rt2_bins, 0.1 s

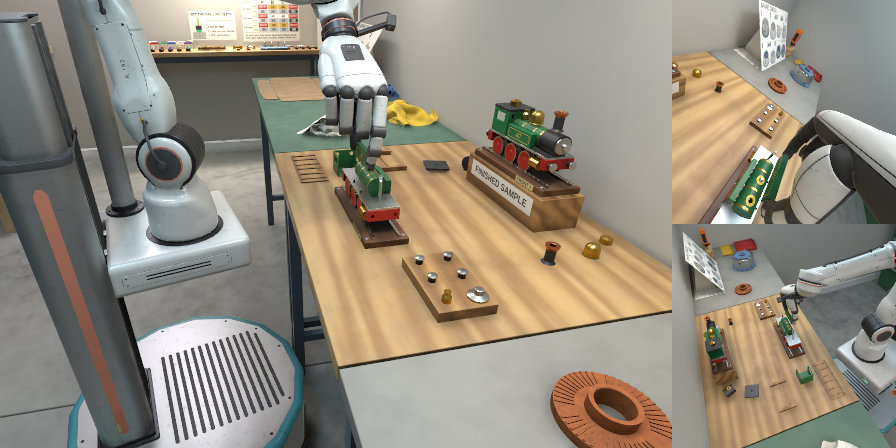R 370 -271 1001, 1 -2 -100, -19 -98 1, 49, tips 22 18 177, 21 113 178, 9 63 89, -14 61 79, -31 59 72. Base. Camera -11 -928 1260, 39 78 -48, 90 -44 1

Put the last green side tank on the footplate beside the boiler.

0 127 130 119 128 128 126 193 128 128 128 128 128 128 128 128 128 128 128 128 128 128 128 128 128 128
